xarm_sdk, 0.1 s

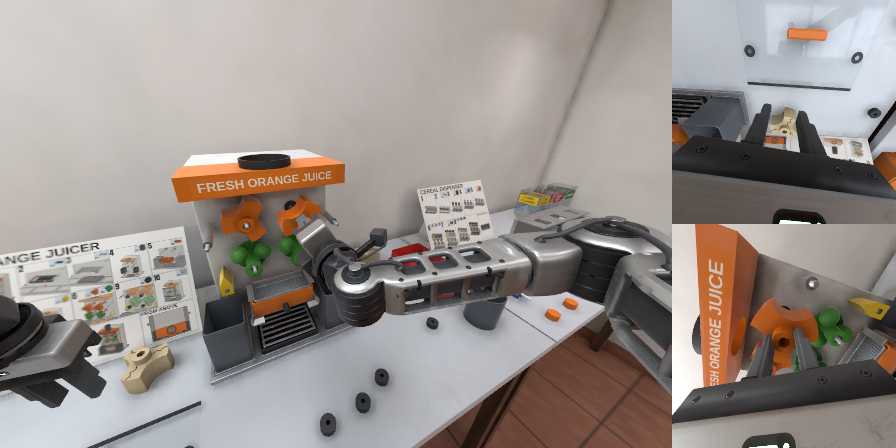R 542 12 345, 94 33 0, 16 -47 -87, 29. L 352 341 194, 15 1 -99, -15 99 -2, 36. Base. Camera 132 -8 541, 90 -8 -42, -9 -100 0
right.set_servo_cartesian([542.4, 11.9, 344.8, -90.0, -29.8, -70.7])
right.set_gripper_position(221)
left.set_servo_cartesian([352.0, 341.1, 193.5, -179.0, 8.6, -171.0])
left.set_gripper_position(276)
base.move(0.0, 0.0, 0.0)

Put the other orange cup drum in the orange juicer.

right.set_servo_cartesian([553.7, 15.8, 344.8, -89.8, -29.8, -70.9])
right.set_gripper_position(1)
left.set_servo_cartesian([352.0, 341.0, 193.7, -178.9, 8.6, -171.0])
base.move(-0.1, 0.0, 0.0)
